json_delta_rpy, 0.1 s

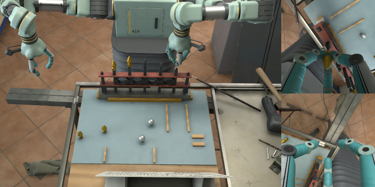R 376 -423 245, 0 0 -100, -99 10 0, 46, tips 0 -31 146, 27 16 146, -27 15 146. L 334 139 262, 0 0 -100, 100 2 0, 7, tips 0 11 145, 10 -6 146, -10 -6 145. Base. Camera 1276 20 1186, -64 -2 -77, -4 100 0

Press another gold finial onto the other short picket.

{"left": {"grip": 0.16}}
